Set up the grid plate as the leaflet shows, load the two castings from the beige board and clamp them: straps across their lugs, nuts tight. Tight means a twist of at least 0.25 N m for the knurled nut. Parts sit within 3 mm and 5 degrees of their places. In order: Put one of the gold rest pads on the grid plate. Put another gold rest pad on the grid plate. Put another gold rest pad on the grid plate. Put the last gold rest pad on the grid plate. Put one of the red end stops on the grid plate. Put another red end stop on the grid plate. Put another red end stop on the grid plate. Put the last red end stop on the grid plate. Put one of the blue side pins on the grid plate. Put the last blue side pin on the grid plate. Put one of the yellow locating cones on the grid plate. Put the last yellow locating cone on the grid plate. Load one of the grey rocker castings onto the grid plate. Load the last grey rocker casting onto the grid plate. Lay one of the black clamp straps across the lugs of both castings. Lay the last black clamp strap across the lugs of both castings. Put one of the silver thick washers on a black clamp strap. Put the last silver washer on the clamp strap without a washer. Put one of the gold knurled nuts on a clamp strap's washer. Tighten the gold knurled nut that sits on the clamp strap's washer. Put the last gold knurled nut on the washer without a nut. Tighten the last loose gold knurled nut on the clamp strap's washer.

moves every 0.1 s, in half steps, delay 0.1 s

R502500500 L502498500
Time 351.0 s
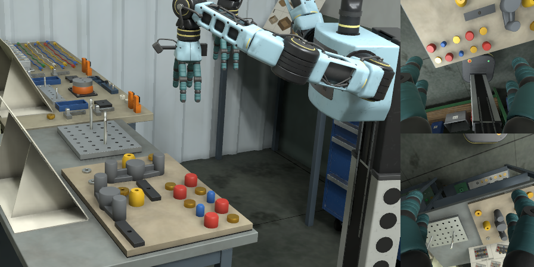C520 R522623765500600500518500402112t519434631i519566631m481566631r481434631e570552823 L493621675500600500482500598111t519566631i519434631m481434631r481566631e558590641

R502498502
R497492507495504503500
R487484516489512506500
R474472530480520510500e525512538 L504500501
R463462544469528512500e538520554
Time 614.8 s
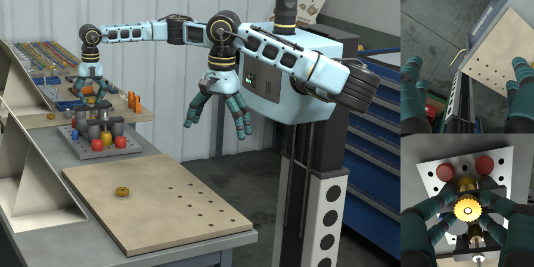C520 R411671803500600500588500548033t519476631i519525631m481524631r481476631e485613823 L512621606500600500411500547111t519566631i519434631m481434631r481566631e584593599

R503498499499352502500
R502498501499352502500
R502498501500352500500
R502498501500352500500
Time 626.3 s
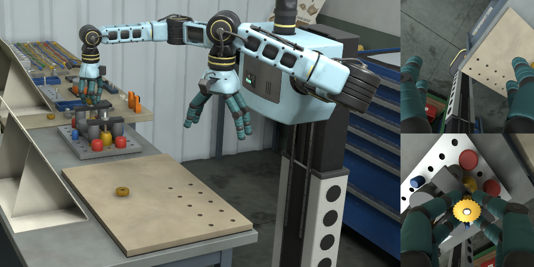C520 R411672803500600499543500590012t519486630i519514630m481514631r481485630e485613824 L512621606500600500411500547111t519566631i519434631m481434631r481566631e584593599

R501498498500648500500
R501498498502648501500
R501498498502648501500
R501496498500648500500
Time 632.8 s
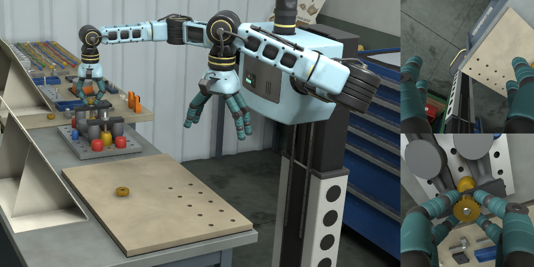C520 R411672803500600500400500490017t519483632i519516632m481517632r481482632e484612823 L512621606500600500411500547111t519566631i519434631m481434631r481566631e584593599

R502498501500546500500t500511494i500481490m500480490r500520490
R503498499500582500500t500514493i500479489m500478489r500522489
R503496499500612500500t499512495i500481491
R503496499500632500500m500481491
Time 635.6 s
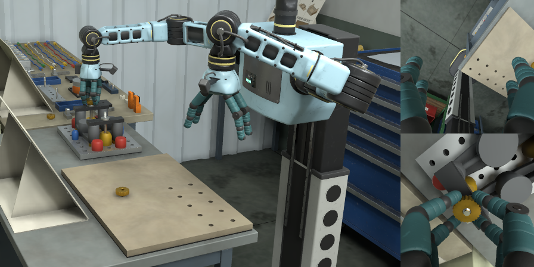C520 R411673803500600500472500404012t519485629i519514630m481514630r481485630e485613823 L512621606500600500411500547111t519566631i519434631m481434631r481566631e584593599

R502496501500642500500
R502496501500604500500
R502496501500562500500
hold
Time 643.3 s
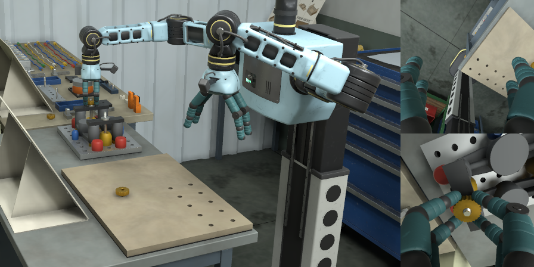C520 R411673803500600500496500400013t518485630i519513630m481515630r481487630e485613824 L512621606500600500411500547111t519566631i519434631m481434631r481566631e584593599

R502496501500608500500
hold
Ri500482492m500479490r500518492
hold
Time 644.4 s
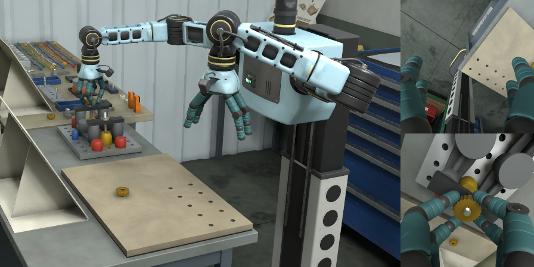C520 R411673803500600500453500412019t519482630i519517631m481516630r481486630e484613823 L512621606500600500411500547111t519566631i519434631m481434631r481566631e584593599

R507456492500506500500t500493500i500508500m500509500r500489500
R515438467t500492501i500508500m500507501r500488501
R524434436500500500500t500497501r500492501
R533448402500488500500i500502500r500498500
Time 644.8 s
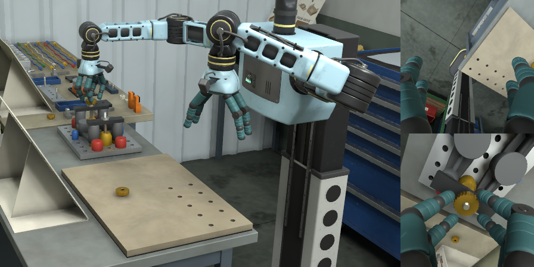C520 R412667801500600500451500413034t519474631i519524631m481524631r481475631e485612824 L512621606500600500411500547111t519566631i519434631m481434631r481566631e584593599

R540466376500472500500m500501500
R548488362500448500500r500501500e477506480
R549504356500426500500
R552514355500410500500
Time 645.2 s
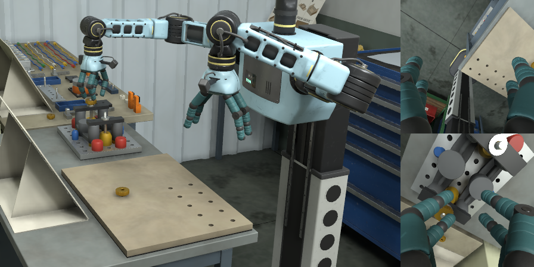C520 R417662782499600501466501406034t519475631i519525631m481525631r481475631e482612821 L512621606500600500411500547111t519566631i519434631m481434631r481566631e584593599

R552520355498402499500
R551520357498400499500
R549522356498400499500
R549522356500400500500
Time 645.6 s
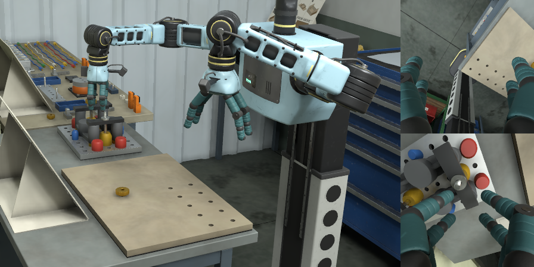C520 R424665760499600501516501401034t519475631i519525631m481525631r481475631e476616814 L512621606500600500411500547111t519566631i519434631m481434631r481566631e584593599

R549522356500400500500
R551520357500400500500
R550520359498400499500
R550520359498402499500e459520400
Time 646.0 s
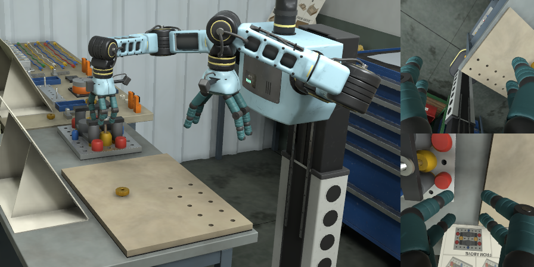C520 R431668738499600501565501424034t519475631i519525631m481525631r481475631e468622802 L512621606500600500411500547111t519566631i519434631m481434631r481566631e584593599

R548522358498402499500
R548522358500400500500
R548522358499400502500
R550522359497400501500
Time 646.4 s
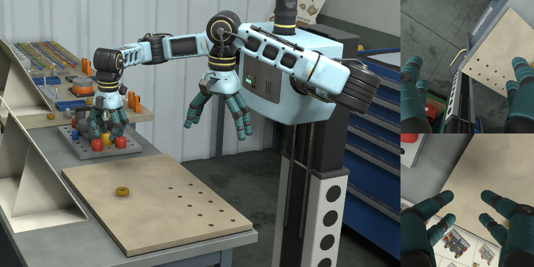C520 R437671718500600501592500461034t519475631i519525631m481525631r481475631e464624789 L512621606500600500411500547111t519566631i519434631m481434631r481566631e584593599

R550522359497402501500
R550528359497402501500
R548534362499406502500
R544544374499420502500
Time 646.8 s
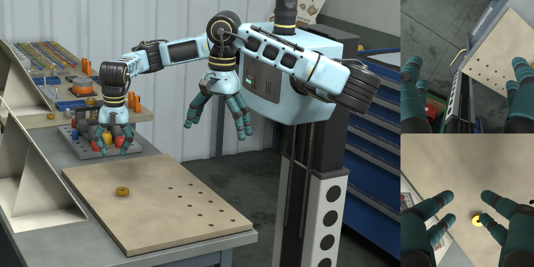C520 R445676693500600500598500520034t519475631i519525631m481525631r481475631e462626765 L512621606500600500411500547111t519566631i519434631m481434631r481566631e584593599

R539552391497438501500
R528554424497462501500
R515552456497480501500
R508536481
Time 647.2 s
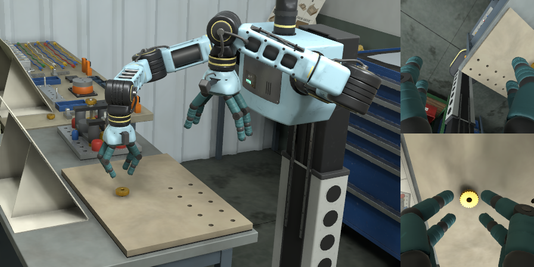C520 R450684676500600501586499551034t519475631i519525631m481525631r481475631e465628751 L512621605500600500411500547111t519566631i519434631m481434631r481566631e584593599

R503522495
hold
hold
hold
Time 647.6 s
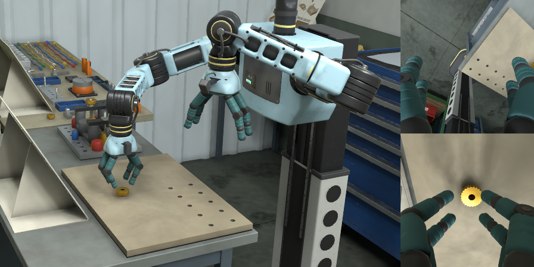C520 R451687674500600500585500552034t519475631i519525631m481525631r481475631e466629750 L512621606500600500412500547111t519566631i519434631m481434631r481566631e584593599

hold
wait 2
R500498504
R499498506
hold
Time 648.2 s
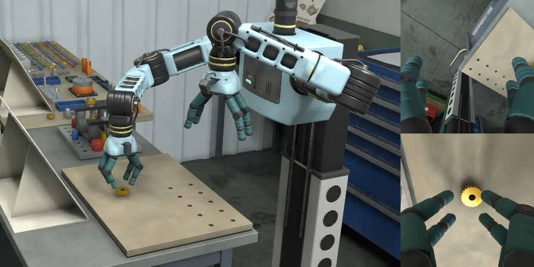C520 R451687675500600500585500552034t519475631i519525631m481525631r481475631e466629750 L512621606500600500411500547111t519566631i519434631m481434631r481566631e584593599

hold
hold
hold
R507516508
R511534513
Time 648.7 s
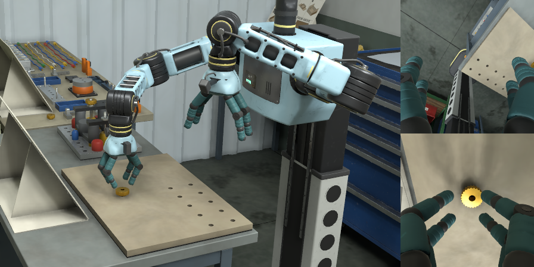C520 R451688675500600500585500552034t519475631i519525631m481525631r481475631e466629750 L512621606500600500411500547111t519566631i519434631m481434631r481566631e584593599

R513546514
R509546512
R505534507
hold
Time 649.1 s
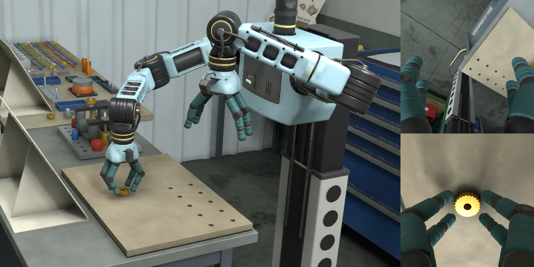C520 R452695676500600500585500552034t519475631i519525631m481525631r481475631e467632752 L512621606500600500411500547111t519566631i519434631m481434631r481566631e584593599

hold
hold
hold
hold
Rt500512500i500489500m500488500r500512500
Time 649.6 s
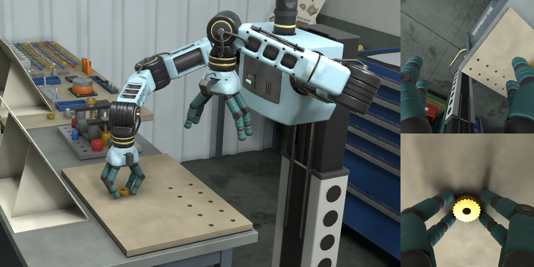C520 R452696676500600500585500552034t519475631i519525631m481525631r481475631e467632752 L512621606500600500411500547111t519566631i519434631m481434631r481566631e584593599

R501498503500498500500
Rt500511500i500489500m500489500r500511500
Rt500501500i500495501m500500499r500499500
Rt500504498i500496498m500493497r500506497
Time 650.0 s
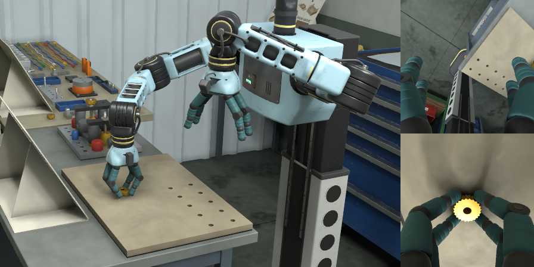C520 R452696676500600500585500553016t519485632i519516632m481518632r481482632e467632752 L512621606500600500411500547111t519566631i519434631m481434631r481566631e584593599

Rt500510495i500487494m500483493r500516493
Rt500513494i500484492m500480492r500520492
R501496503t500511495r500518493
R500482509t499510496
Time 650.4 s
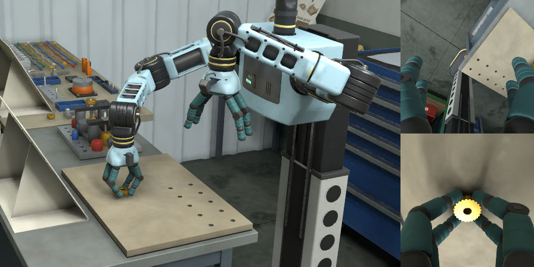C520 R452696676500600500585500553012t519487630i519515630m481516631r481485631e467632752 L512621606500600500411500547111t519566631i519434631m481434631r481566631e584593599

R496466520499496502500
R488454548500480500500
R481448576500460500500
R474448598500438500500t499511496i500483493m500479491r500519492
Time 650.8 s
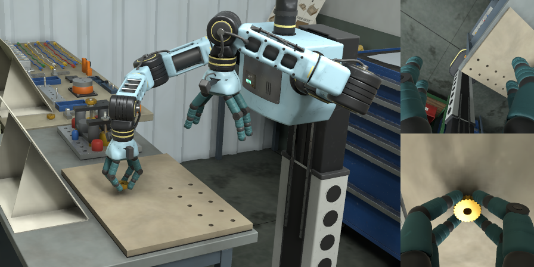C520 R451690682500600500580501560012t519487630i519514630m481516631r481485631e464630758 L512621606500600500411500547111t519566631i519434631m481434631r481566631e584593599

R469452611500420500500t499513495i500481491m500477489r500522490
R469456615501410498500t499514494i500478490m500475488r500524489
R469458615501404498500
R469460615501402498500
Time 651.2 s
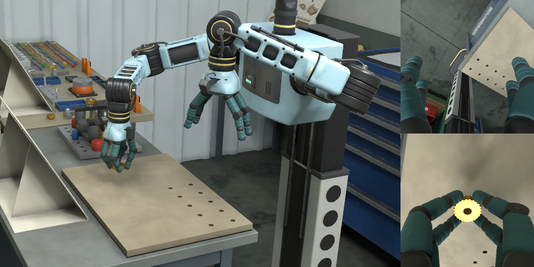C520 R446683698500600499547501588011t519487630i519514630m481516631r481485631e462626774 L512621606500600500411500547111t519566631i519434631m481434631r481566631e584593599

R468460617501400498500
R470462618503400499500
R470462618502402501500
R470462618502402501500
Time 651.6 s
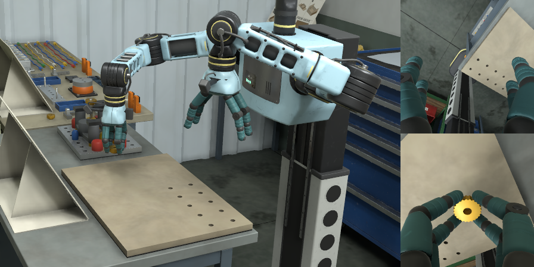C520 R441677716500600499496501600011t519487630i519514630m481516631r481485631e464621790 L512621606500600500411500547111t519566631i519434631m481434631r481566631e584593599

R468462617500402500500
R468462617501402498500
R468462617501402498500
R469462615503402499500
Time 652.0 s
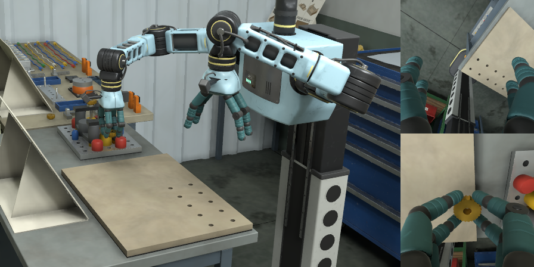C520 R436672734500600499447501585010t519487630i519514630m481516631r481485631e469617804 L512621606500600500411500547111t519566631i519434631m481434631r481566631e584593599

R469462615502402501500
R468462617502402501500
R469464620502406501500
R470470618503422499500
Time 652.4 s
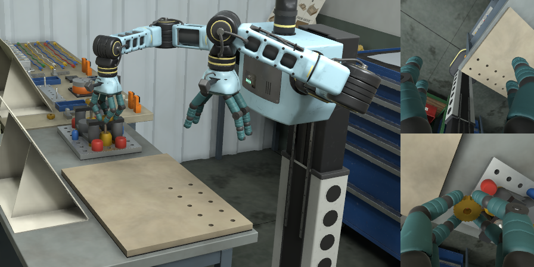C520 R431666752500600500412500547010t519487630i519514630m481515631r481485631e476613815 L512621606500600500411500547111t519566631i519434631m481434631r481566631e584593599

R471478612501444498500
R477494588500468500500
R485508560500478500500
R493512533502454501500
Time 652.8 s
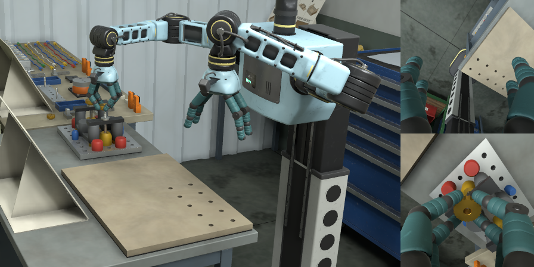C520 R427665767501600499403501524010t519487630i519514630m481515631r481485631e481611821 L512621606500600500411500547111t519566631i519434631m481434631r481566631e584593599

R499508515502420501500
R502502505502388501500
R502500501502380501500
R502498501500408500500
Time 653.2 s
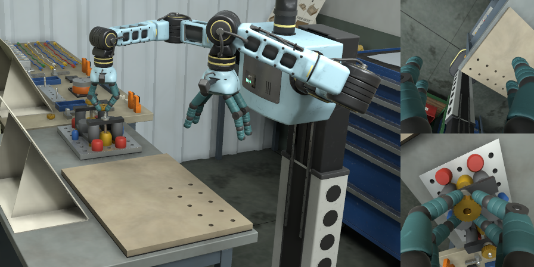C520 R427666769500600500403500476010t519487630i519514630m481515631r481485631e482611821 L512621606500600500411500547111t519566631i519434631m481434631r481566631e584593599

R502498501500446500500
hold
hold
R503498499
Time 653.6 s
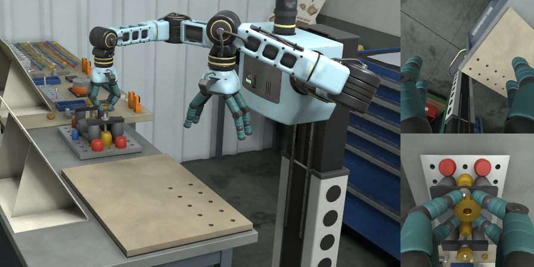C520 R426666769500600500411500454010t519487630i519514630m481515631r481485631e482611821 L512621606500600500411500547111t519566631i519434631m481434631r481566631e584593599

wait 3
R503498499
R504498497t499513495i501478489m501475488r501523489
hold
hold
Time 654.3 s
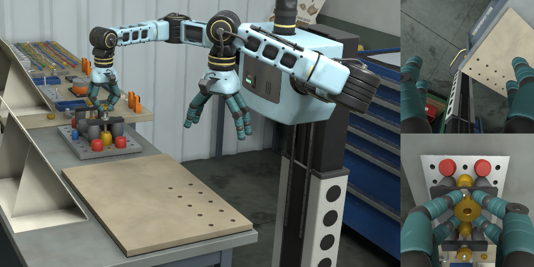C520 R427666768500600500411500454010t519487630i519514630m481515631r481485631e482611821 L512621606500600500411500547111t519566631i519434631m481434631r481566631e584593599

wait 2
R505498503
R507500504
R508500507
R508502507
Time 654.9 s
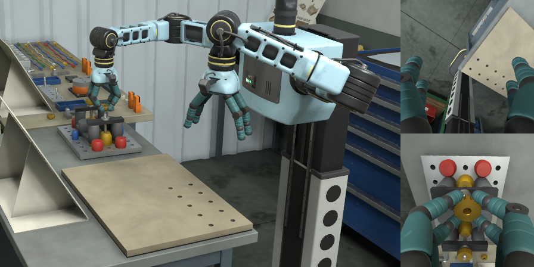C520 R427666768500600500411500454010t519487630i519514630m481515631r481485631e482611822 L512621606500600500411500547111t519566631i519434631m481434631r481566631e584593599

R508508507
R506516506
R504524505
R504526502
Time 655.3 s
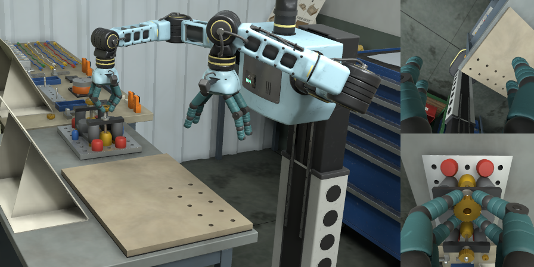C520 R428668769500600500411500454010t519487630i519514630m481515631r481485631e483611822 L512621606500600500411500547111t519566631i519434631m481434631r481566631e584593599

R504520502
hold
R504504502
hold
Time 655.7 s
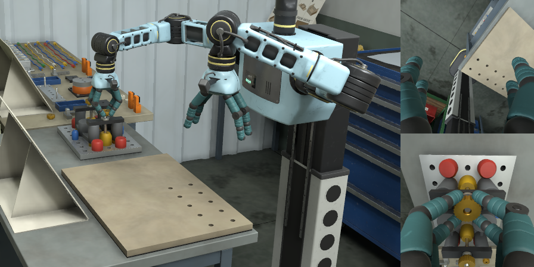C520 R428671769500600500411500454010t519488630i519514630m481515631r481485631e483611822 L512621606500600500411500547111t519566631i519434631m481434631r481566631e584593599

hold
R504498502500544500500
R504498502500588500500
R504500502500626500500
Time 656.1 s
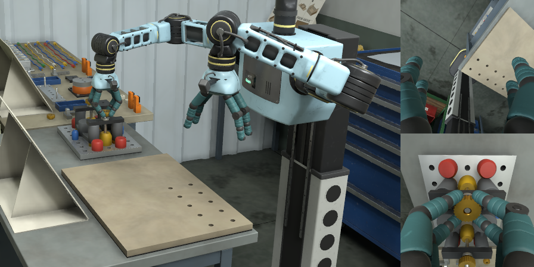C520 R428671769500600500407500462010t519488630i519514630m481515631r481485631e483612822 L512621606500600500411500547111t519566631i519434631m481434631r481566631e584593599

R504500502500642500500
R504498502500650500500
R504498502498652499500t499512495i501478489m501476488r501523489e497496501
R504500502498652499500i501478489m501476488r501523489
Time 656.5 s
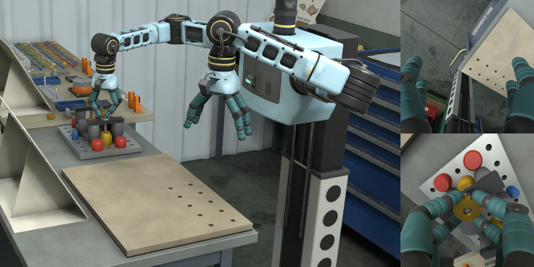C520 R428671769500600501403500524010t519488630i519514630m481515631r481485631e483612822 L512621606500600500411500547111t519566631i519434631m481434631r481566631e584593599

R504498502500652500500i501478489m501476488r501523489
R504498500500652500500i501478489m501476488r501523489
R504500500500652500500i501478489m501476488r501523489
R506500501500652500500i501478489m501476488r501523489
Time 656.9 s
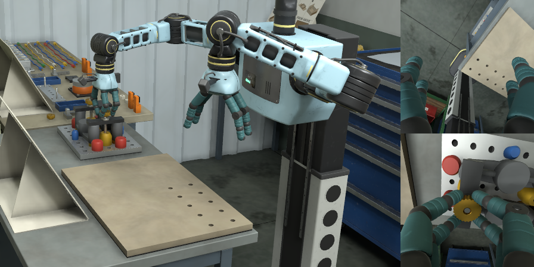C520 R427671769501600500459500591010t519487630i519514630m481515631r481485631e483611822 L512621606500600500411500547111t519566631i519434631m481434631r481566631e584593599

R506498501500652500500i501478489m501476488r501523489
R504498500500652500500i501478488m501476488r501523489
R504498500500652500500i501478488m502476488r502523489
R504498500500654500500i502478489m502476488r502523489
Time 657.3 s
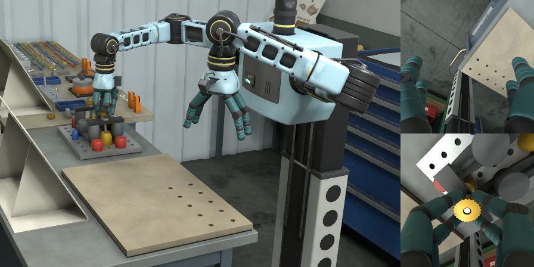C520 R427671770501600499538500593010t519487630i519514630m481515631r481485631e483611823 L512621606500600500411500547111t519566631i519434631m481434631r481566631e584593599

R504498500500654500500i502478489m502476488r502523489
R504498500500652500500i502479489m502476488r502523489
R504498500500652500500i502479489m502476488r502523489
R504498500500650500500i502479489m502476488r502523489
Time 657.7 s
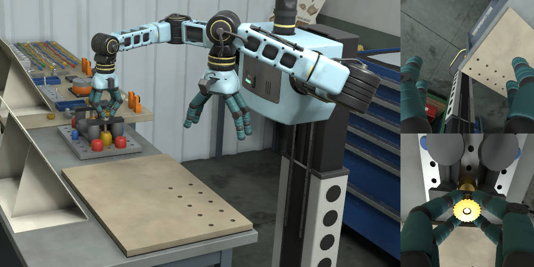C520 R428671770500600499593500536010t519487630i519513630m481515631r481485631e484612823 L512621606500600500411500547111t519566631i519434631m481434631r481566631e584593599

R504498500500650500500i502479489m502476488r502524489e496496500
R503498499500650500500i502479489m502476488r502524489
R503498499500652500500i502479489m502476488r502524488
R503500499500652500500i502479489m502476488r502524488
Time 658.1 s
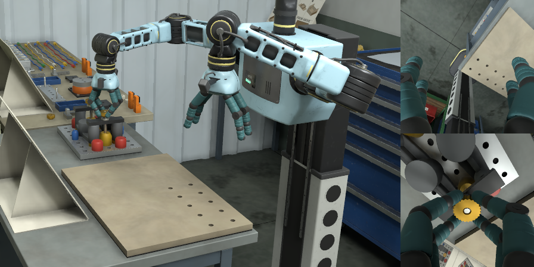C520 R428671770499600499591500458010t519487630i519513630m481515631r481485631e484611823 L512621606500600500411500547111t519566631i519434631m481434631r481566631e584593599

R503500499501652498500i502479489m502476488r502524488
R503498499501650498500i502479489m502476488r502524488
R503498499500650500500i502479489m502476488r502524488
R503498499500650500500i502479489m502476488r502524488
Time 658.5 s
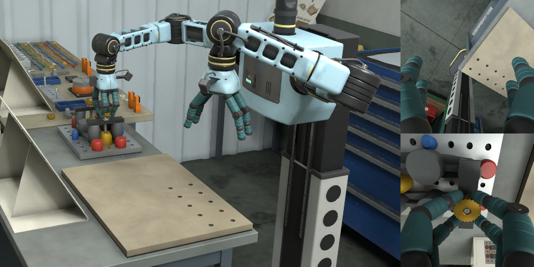C520 R428671770500600500532501405010t519487630i519513630m481515631r481485631e483612822 L512621606500600500411500547111t519566631i519434631m481434631r481566631e584593599

R504498502500644500500i502479489m502476488r502524488
R504498502498606499500t498512495i502479489m502476488r502524488
Ri502479489m502476488r502524488
R504498502500528500500i502478489m502476488r502524488
